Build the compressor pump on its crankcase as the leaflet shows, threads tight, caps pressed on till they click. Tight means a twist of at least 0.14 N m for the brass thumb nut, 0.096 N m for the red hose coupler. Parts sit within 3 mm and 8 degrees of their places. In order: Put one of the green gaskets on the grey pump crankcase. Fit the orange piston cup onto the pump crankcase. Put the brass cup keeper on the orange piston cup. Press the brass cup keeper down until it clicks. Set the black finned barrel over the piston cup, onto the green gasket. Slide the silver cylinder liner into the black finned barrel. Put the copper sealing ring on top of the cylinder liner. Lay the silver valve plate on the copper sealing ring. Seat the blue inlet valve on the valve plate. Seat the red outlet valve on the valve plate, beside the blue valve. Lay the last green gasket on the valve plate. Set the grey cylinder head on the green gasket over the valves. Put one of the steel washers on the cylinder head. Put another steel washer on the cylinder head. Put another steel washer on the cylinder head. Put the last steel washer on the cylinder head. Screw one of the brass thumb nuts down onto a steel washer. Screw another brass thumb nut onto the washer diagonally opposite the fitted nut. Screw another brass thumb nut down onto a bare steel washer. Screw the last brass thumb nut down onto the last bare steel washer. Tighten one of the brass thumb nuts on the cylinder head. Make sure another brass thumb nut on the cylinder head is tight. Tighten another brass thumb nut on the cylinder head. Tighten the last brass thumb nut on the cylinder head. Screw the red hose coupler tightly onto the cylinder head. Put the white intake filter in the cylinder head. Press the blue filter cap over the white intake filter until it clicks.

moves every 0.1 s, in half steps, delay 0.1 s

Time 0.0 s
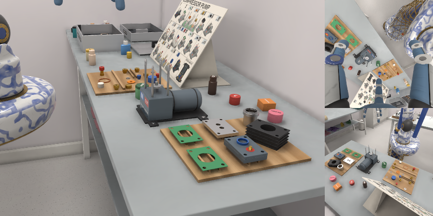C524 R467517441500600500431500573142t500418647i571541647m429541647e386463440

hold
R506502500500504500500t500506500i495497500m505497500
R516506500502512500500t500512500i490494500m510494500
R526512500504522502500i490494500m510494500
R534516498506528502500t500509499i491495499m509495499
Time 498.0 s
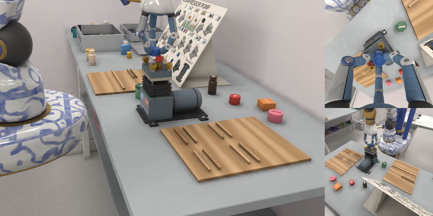C524 R497551472495600501573503569026t500479646i518510646m481511646e431459440

R502516499
R502508499
R500504500
R500504500m517493492
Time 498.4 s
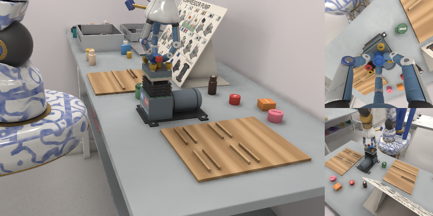C524 R498555472488599503572507569026t500479646i518510646m481511646e437461440

R498502501
R496500502
R496500502
R494500501
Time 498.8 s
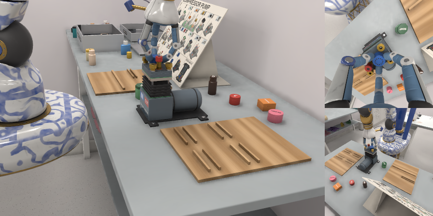C524 R497556472488599503572507569026t500479645i518510646m481511646e437461440

R494500501499500494500
R492500501497500488500
R493500503495500485500
R495500502495500485500
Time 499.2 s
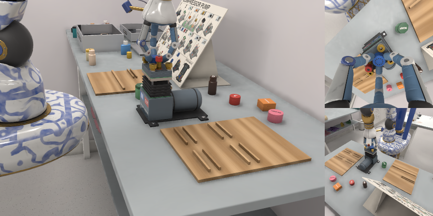C524 R497556472493600502573504569026t500480645i518511646m481512646e433460440

R496502502
R498504501499500498500t500510496i482492491
R500504500
hold
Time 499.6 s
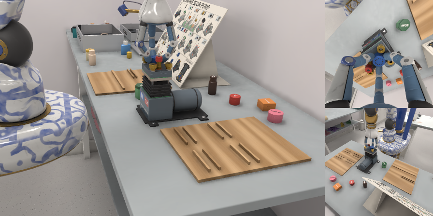C524 R497557472500600500573500569026t500480645i518511646m481512646e430459440

hold
Rt500513494i478489488m522489488
R500506500t500524487i467482476m534482476
R500510500t500531480i460478464m541478465
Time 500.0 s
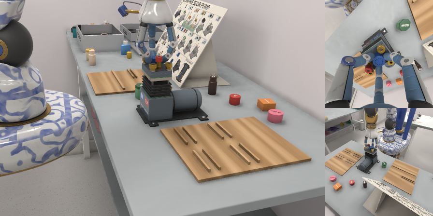C524 R497557472500600500573500569026t500480645i517511646m481512646e430459440

R500512500i460478464
R498516501
R500518500i460478465
Rt500530480i461477465m540477466
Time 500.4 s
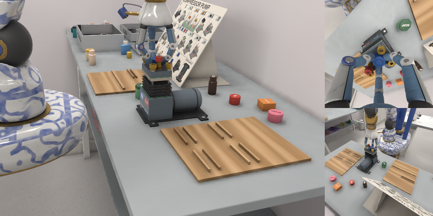C524 R496558472500600500573500569024t500481645i517510645m481511645e431459440

R501518502i461477466
R501520502
R498520501
R498522501
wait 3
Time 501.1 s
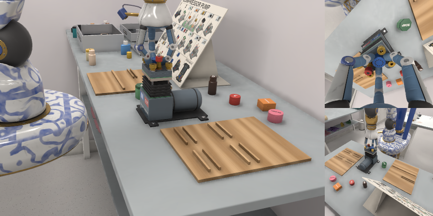C524 R496559472501600500573499569024t500481644i517510645m481511645e431459440

R501510502t500516492i477487487m523487487
R499502503t500501500i499500500m501500500
R498502501t500499500i500501500m500501500
Rt500499500i501501500m500501500
R500502500t500499500i501500500m500500499
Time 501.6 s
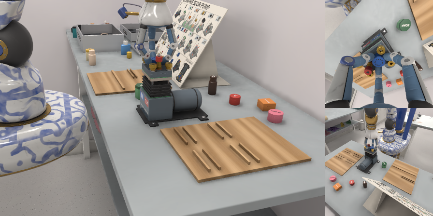C524 R496558472500600500573500569028t500479645i518511646m479512646e430459440

Rt500498500i502500500m499500500
Rt500490500i510505500m493504500
R500500500t500485501i513507500m490506501
R500492500t500489502i510506501
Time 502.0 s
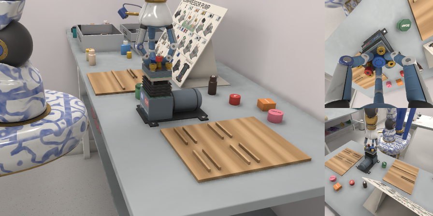C524 R496558472500600500573500569034t500476645i520512646m477513646e431459440

R500478500i505503501m496503501
R495452498
R488428497
R477420493
